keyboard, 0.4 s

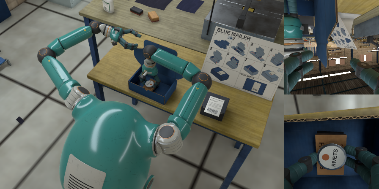R 29 1129 1029, 0 100 -1, -86 0 51, 44, tips 0 -31 145, 12 29 146, -12 29 146. L -40 931 1163, 95 24 -20, 23 -8 97, 65, tips 0 42 145, 12 -40 146, -12 -40 146. Base. Camera 1976, -1 77 64, 100 1 0

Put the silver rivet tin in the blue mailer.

R> r10 x1 thumb 0 -11 2 index 0 10 2 middle 0 7 1
